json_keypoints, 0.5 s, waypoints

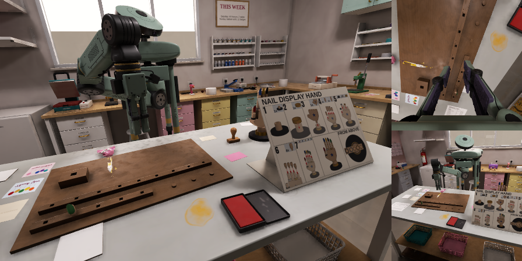R 743 -117 219, -3 1 -100, 94 33 -2, 30. Base. Camera 1282 -126 378, -89 31 -34, 34 94 -6
{"arm": {"points": [746.2, -117.9, 339.4, 719.2, -125.5, 220.0, 766.5, -109.0, 218.8]}, "base": [0.0, 0.0, 0.000]}

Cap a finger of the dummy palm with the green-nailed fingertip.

{"arm": {"points": [800.9, -292.1, 261.1, 773.7, -300.4, 141.9, 821.3, -284.7, 140.5]}}
